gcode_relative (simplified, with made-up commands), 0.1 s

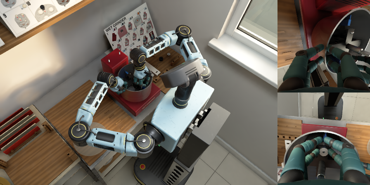R 343 -110 221, -19 -1 -98, -1 100 0, 2, tips 19 -10 129, 19 8 128, -19 18 131, -19 -18 131. L 422 -11 213, -4 -46 -89, -9 -88 46, 0, tips 19 8 131, 19 -6 130, -19 -7 130, -19 7 130. Base. Camera -90 482 1311, 32 -41 -85, -78 -63 1

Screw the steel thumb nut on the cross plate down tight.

T1 G91 G1 X1.7 Y3.0 Z-0.2 A0.1 B0.2 C-11.1 S0.0
T1 M100 (index) 0.0 1.3 0.8
